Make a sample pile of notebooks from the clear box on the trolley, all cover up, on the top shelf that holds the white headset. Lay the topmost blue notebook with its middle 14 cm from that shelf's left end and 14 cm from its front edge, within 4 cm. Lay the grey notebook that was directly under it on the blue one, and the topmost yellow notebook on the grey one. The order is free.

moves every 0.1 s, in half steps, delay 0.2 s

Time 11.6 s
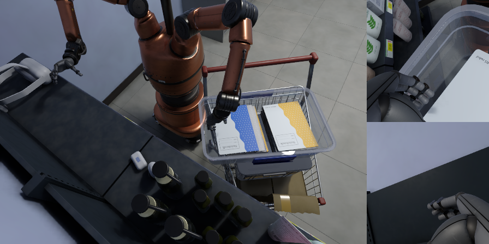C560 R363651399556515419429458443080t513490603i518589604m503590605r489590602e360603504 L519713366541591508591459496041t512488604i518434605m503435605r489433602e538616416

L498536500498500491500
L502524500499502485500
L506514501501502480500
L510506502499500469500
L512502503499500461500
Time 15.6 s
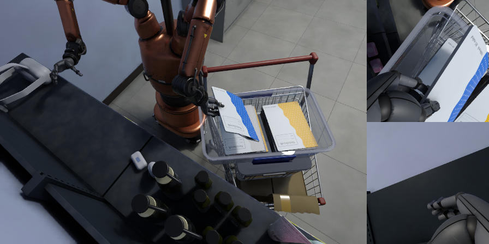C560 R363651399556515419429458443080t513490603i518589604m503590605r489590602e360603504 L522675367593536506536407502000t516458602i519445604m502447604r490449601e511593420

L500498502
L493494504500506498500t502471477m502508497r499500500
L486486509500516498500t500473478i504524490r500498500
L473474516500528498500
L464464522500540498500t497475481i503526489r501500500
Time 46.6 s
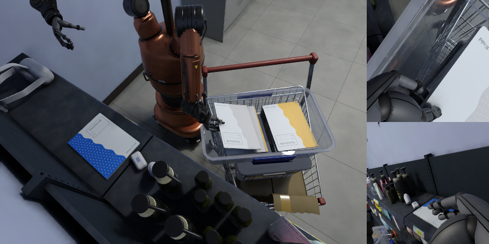C560 R380624428589540480480495402080t513490603i518589604m503590605r489590602e383582520 L524705367591540504540408502000t513465604i518452603m501454606r490452601e495602408

L501398502499498494500m503512494r500501500
L501404502
L500424500501500496500
L500448500501500496500t499474486m499510495
L500474500
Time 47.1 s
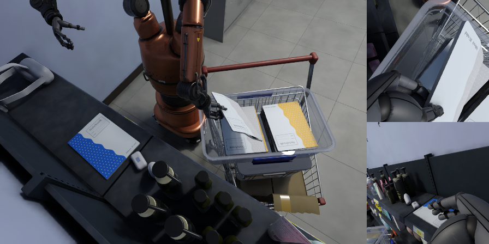C560 R380624428589540480480495402080t513490603i518589604m503590605r489590602e383582520 L524680368593537504537407502000t516465604i518451603m506454606r490453601e500590421

hold
hold
hold
L495486503500504498500
L488470505501510496500t498475486m502511494r500501500
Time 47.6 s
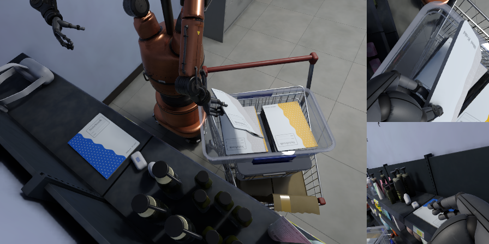C560 R380624428589540480480495402080t513490603i518589604m503590605r489590602e383582520 L524677368593536504536407502000t516465604i517451604m502455605r490454601e500589422

L479450511503518497500
L469434517505524497500
L462428520505534495500
L458434521503542495500
L458444523503548497500
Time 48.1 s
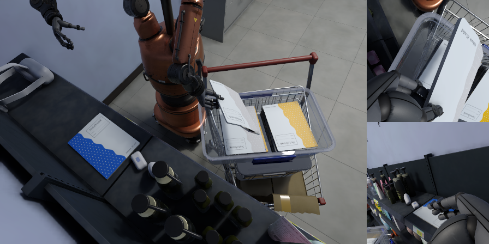C560 R380624428589540480480495402080t513490603i518589604m503590605r489590602e383582520 L518664370593534486533406492000t516465604i518451604m504454605r490454601e503583432

L457452525503550497500t497475487m500511495r500501500
L457456525503550497500
L456458522502552499500
L452460519502552499500
L446462518503552497500t496475486m500511494r500501500
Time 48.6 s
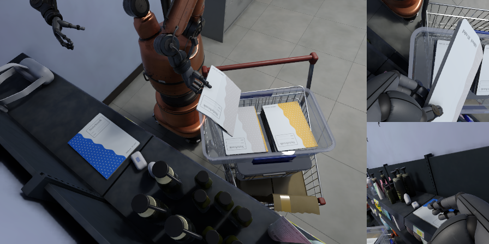C560 R380624428589540480480495402080t513490603i518589604m503590605r489590602e383582520 L505651375577534446524406476000t515465604i518451604m504454606r490455601e511578448

L431466512503552497500
L418470507502552499500
L407474502500552498500m503512493r500501500
L400476499500552498500
L398478498501552496500
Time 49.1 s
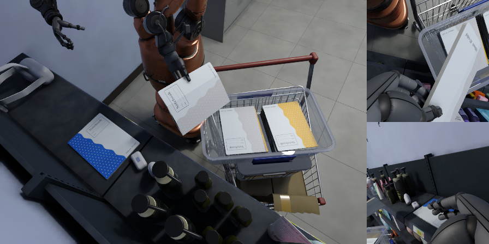C560 R380624428589540480480495402080t513490603i518589604m503590605r489590602e383582520 L484642376543534416508406466000t514465604i517451604m501455605r490457600e515577454

L398478498501552496500
L398478498499552498500
L398478496499554498500
L399478494500554498500
L400480488500550498500t496475486i500511495m503511494r500501500
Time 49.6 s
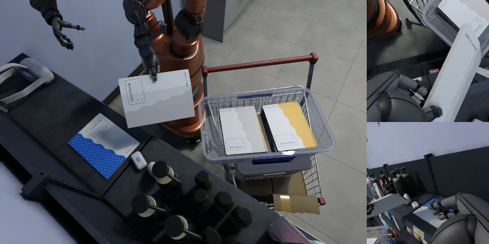C560 R380624428589540479480495402080t513490603i518589604m503590605r489590602e383582520 L455637375499534406488407466000t514465604i517451604m501455605r490457601e509576451

L407486476500546498500
L410492462499544498500
L419498444498540500500
L424504430498538500500
L431510426498534500500
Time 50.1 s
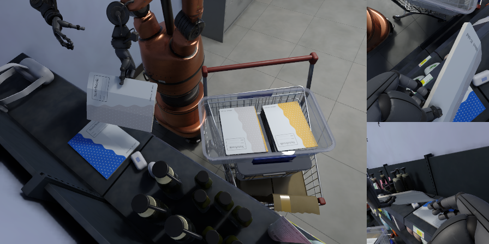C560 R380624428589540479480495402080t513490603i518589604m503590605r489590602e383582520 L428634367461535415473407474000t513465604i518451603m501455605r490457601e498578442

L435512427498530500500
L440516432498526500500
L447520438498520500500
L460522445498514500500t495475486m503512494r500501500
L468520455498510501500
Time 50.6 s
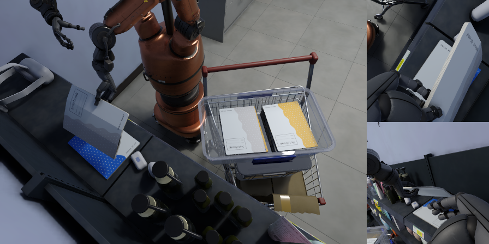C560 R380624428589540479480495402080t513490603i518589604m503590605r489590602e383582520 L409639347440536429466408483000t513465604i518451603m501455605r490457601e484586427

L479516468i499510496m501511495
L488510483500502502500i499508497m497509496r501503499
L494504492500502500500
Lm500512494
hold
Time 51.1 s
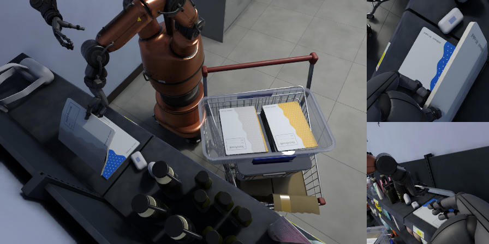C560 R380624428589540479480495402080t513490603i518589604m503590605r489590602e383582520 L404643340437536431465408484001t512466604i517452603m504454606r490457602e478592420

hold
hold
Lt498475486i500510496m502512493
L501496502500500502500
hold
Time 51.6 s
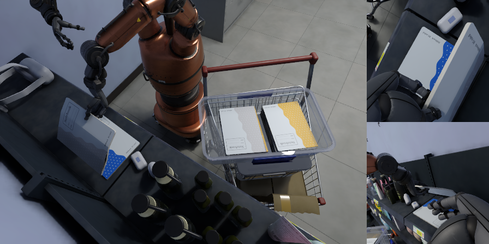C560 R380624428589540479480495402080t513490603i518589604m503590605r489590602e383582520 L404643340437536431465408484000t511466604i517451603m502454606r490457601e478592420

hold
hold
L502506500
L504514501
L506528501
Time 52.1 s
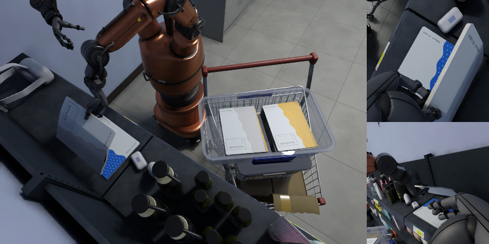C560 R380624428589540480480495402080t513490603i518589604m503590605r489590602e383582520 L404643341436535431466407484000t511466604i517451603m502455605r490458601e479591420

L508538502498502501500
L507538504
L507534504
L507530506
L508526508t499475486r500503498
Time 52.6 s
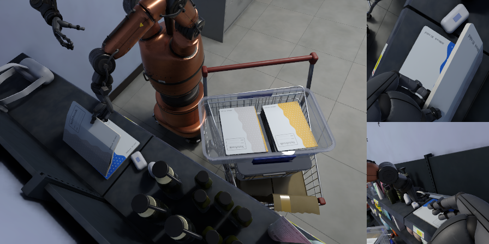C560 R380624428589540480480495402080t513490603i518589604m503590605r489590602e383582520 L406652341436534432466407485000t511466604i517451603m502455605r490458601e479592420

L510526511501498502500
L511528515
L514532518501496502500
L514534518503494505500
L512538517505494505500t500474487i500508497
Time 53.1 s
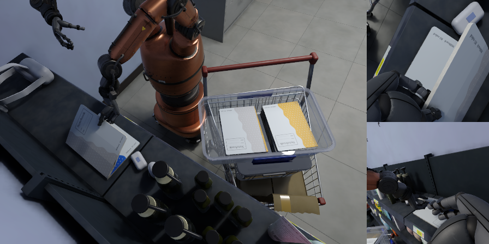C560 R380624428589540480480495402080t513490603i518589604m503590605r489590602e383582520 L409660344437534431467407484000t511466604i517452603m502455605r490457601e480591420

L512540517503496505500
L511540515503496503500
L509538513503496503500
L506528508503496503500
L503518505503496503500t500480491i500506498m502510496r501504498
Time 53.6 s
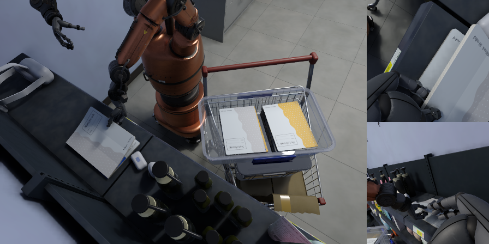C560 R380624428589540480480495402080t513490603i518589604m503590605r489590602e383582520 L412671348439534429472406479000t511466604i517452603m502454605r489456601e479591421

L505508503507492506500t500493498i500502500m501503499r500502499
L508502502511488505500t500501500i500499500m500499500r500500499
L505498497520490494500t501503500i500496500m500497499r500498500
L499498496527496484500t501504499i500494500m499496499r500496500
L497500497530500478500t502519500i500482502m499483499r500481500
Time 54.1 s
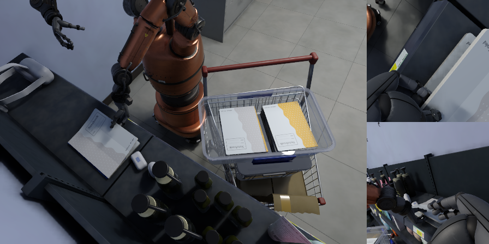C560 R380624428589540479480495402080t513490603i518589604m503590605r489590602e383582520 L413674348445543429473410467006t510469604i517450603m502451606r489452602e480593419

L498502500533500475500m501484499
L501500502533500475500i500491501m502488500r502486499
L501500504528500478500t501505500m502493500r502489498
L503502505523500483500m502496500
L504500507517500488500i501500500m501498500r500499500
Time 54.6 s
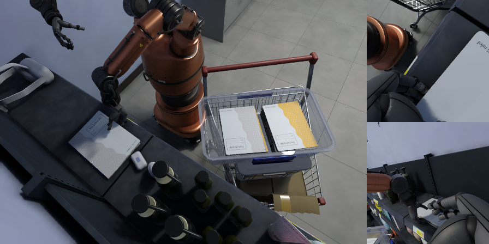C560 R380624428589540479480495402080t513490603i518589604m503590605r489590602e383582520 L413675349457572445455430444041t512487604i517434605m503433605r490430601e474602411

L508500508508500492500m501501500r499505501
L508498508m500502500
L508498510
L508494510r500502501
L508482510497500503500
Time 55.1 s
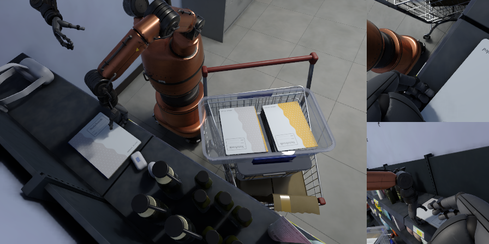C560 R380624428589540479480495402080t513490603i518589604m503590605r489590602e383582520 L415675351460576449452436440041t513487604i518434605m504434605r489433602e472603411

L508466510494500507500
L506452508490500508500
L501448502487500509500
L498466500
L500488500
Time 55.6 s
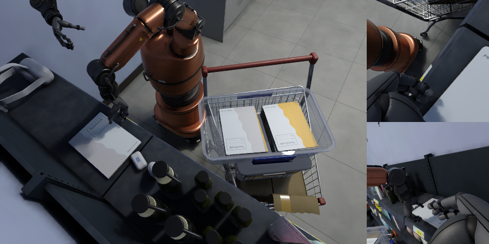C560 R380624428589540480480495402080t513490603i518589604m503590605r489590602e383582520 L416664353456569444457428446041t513487604i518434605m504434605r490434602e478596415

hold
hold
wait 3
L500502498
hold
hold
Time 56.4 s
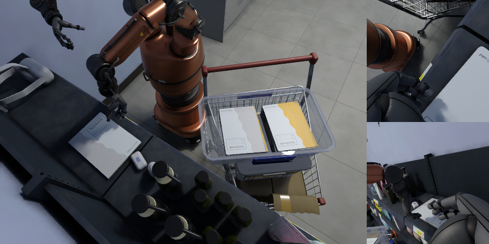C560 R380624428589540480480495402080t513490603i518589604m503590605r489590602e383582520 L416664353456570444457428446041t513487604i518434605m504434605r490434602e478596416

hold
L512498511500492502500t500512500i500488500m500488500r500487500
L523496524498482501500i500487500
L543494543498470501500t500510500
L560494558498458501500
